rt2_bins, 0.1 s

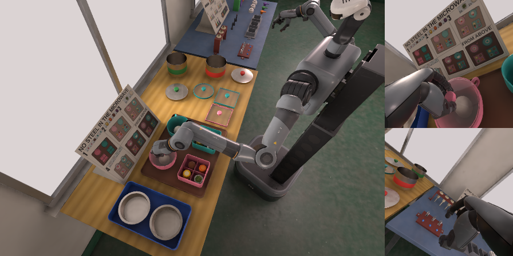R 468 -420 236, 24 8 -97, 91 34 25, 26, tips 17 17 123, 26 76 125, 6 43 74, -13 41 66. L 395 708 108, 5 0 -100, -79 -61 -4, 18, tips 17 -30 123, 25 -67 124, 6 -64 124, -14 -42 56. Base. Camera -39 942 1026, 39 -40 -83, -73 -69 -1

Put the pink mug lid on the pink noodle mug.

0 128 128 128 128 128 128 186 128 128 128 128 128 128 128 128 128 128 128 128 128 128 130 128 128 128 246 128 128 128 128 128 128 128 128 128 128 128 128 128 128 128
